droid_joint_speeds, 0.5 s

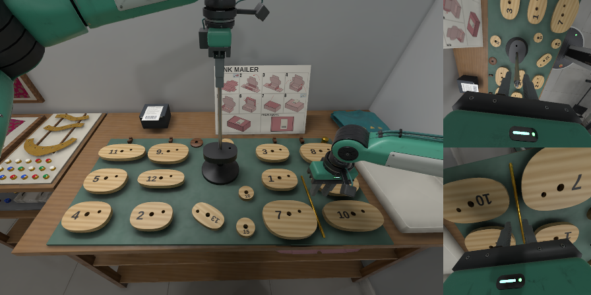R joints 93 63 -107 121 83 -77 57, 482 -305 873, 1 1 -100, -1 100 1, 26. L joints 116 13 -96 74 114 -97 152, 621 5 1174, 0 1 -100, -100 0 0, 26. Torso joints 603. Base. Head 0 44. Camera 137 -2 1398, 72 0 -70, 0 -100 0

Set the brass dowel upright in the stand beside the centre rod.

[0.00, 0.00, 0.00, 0.00, 0.00, 0.00, 0.00, 0.76, 0.00, 0.00, 0.00, 0.00, 0.00, 0.00, 0.00, 1.00, 0.000, 0.000, 0.000, 0.000, 0.00, 0.00]
